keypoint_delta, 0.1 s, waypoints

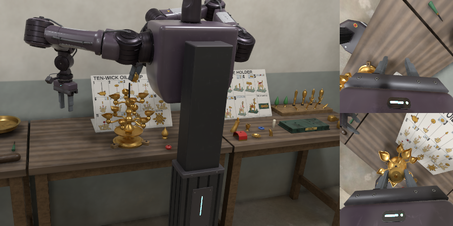R -140 419 1570, -31 94 15, 42 0 91, 43. L -434 562 1503, 0 100 0, -81 0 59, 48. Base. Camera 1536, 2 35 94, 100 -6 0

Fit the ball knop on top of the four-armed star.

R493500502506499509495500487 L499501498497499505504500500 B500500500
